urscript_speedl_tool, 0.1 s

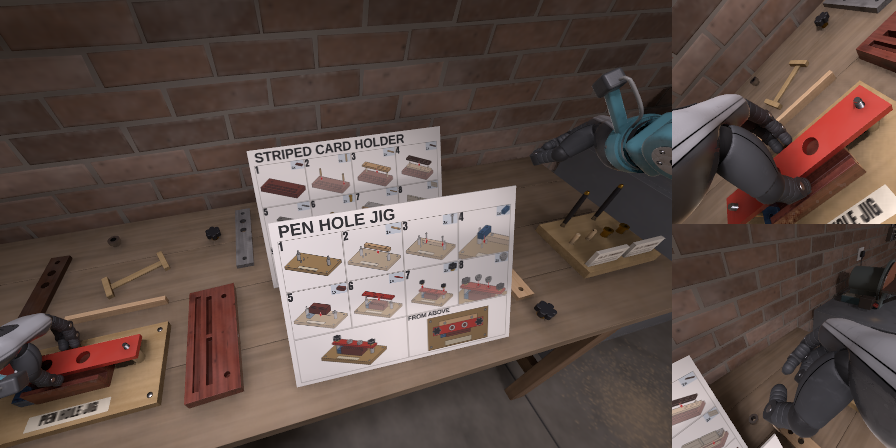R 332 267 435, -45 71 54, 77 0 64, 7, tips 17 31 107, 18 63 108, 6 43 74. L -450 508 194, 1 100 -1, 26 -2 -97, 45, tips 15 -17 125, 21 -77 125, 4 -76 125. Base. Head 0 45. Camera 1441, 0 70 71, 100 0 0

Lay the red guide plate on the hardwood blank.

speedl(in_tool([0.000, 0.000, 0.000, 0.00, 0.00, 0.00]), a=5) # right
rq_move(235) # right
set_thumb([0.000, 0.000, 0.000]) # right
set_index([0.000, 0.000, 0.000]) # right
set_middle([0.000, 0.000, 0.000]) # right
speedl(in_tool([0.000, 0.000, 0.000, 0.00, 0.00, 0.00]), a=5) # left
rq_move(109) # left
set_thumb([0.000, 0.100, 0.000]) # left
set_index([-0.020, -0.111, 0.000]) # left
set_middle([0.010, 0.152, -0.160]) # left
set_base([0.000, 0.000, 0.00])
set_head([0.00, 0.00])
